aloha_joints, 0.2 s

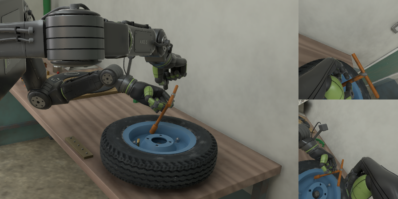R joints 103 34 -106 100 93 -25 7, 522 14 279, 16 27 -95, 46 83 31, 0, tips 21 44 81, 18 47 124, 6 44 75, -10 40 66, -22 39 60. L joints 10 18 -16 114 19 -48 93, 544 100 179, 47 -83 -30, -81 -54 21, 2, tips 17 -34 107, 18 -56 109, 7 -46 62, -10 -43 56, -22 -41 51. Torso joints 468. Base. Camera 381 -992 607, 9 93 -34, 100 -7 7
[0.171, 0.315, -0.282, 1.990, 0.325, -0.845, 1.622, 0.02, 0.017, -0.034, 0.107, 0.018, -0.056, 0.109, 0.007, -0.046, 0.062, -0.010, -0.043, 0.056, -0.022, -0.041, 0.051, 1.806, 0.597, -1.859, 1.752, 1.620, -0.429, 0.130, 0.00, 0.021, 0.044, 0.081, 0.018, 0.047, 0.124, 0.006, 0.044, 0.075, -0.010, 0.040, 0.066, -0.022, 0.039, 0.060, 0.468, 0.000, 0.000, 0.000]

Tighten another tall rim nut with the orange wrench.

[0.097, 0.331, -0.253, 1.995, 0.367, -0.686, 1.609, 0.00, 0.018, -0.041, 0.103, 0.020, -0.049, 0.104, 0.007, -0.046, 0.062, -0.010, -0.043, 0.056, -0.021, -0.041, 0.051, 1.807, 0.596, -1.859, 1.752, 1.620, -0.429, 0.130, 0.00, 0.022, 0.044, 0.081, 0.017, 0.048, 0.125, 0.006, 0.043, 0.075, -0.009, 0.040, 0.066, -0.022, 0.039, 0.059, 0.468, 0.000, 0.000, 0.000]
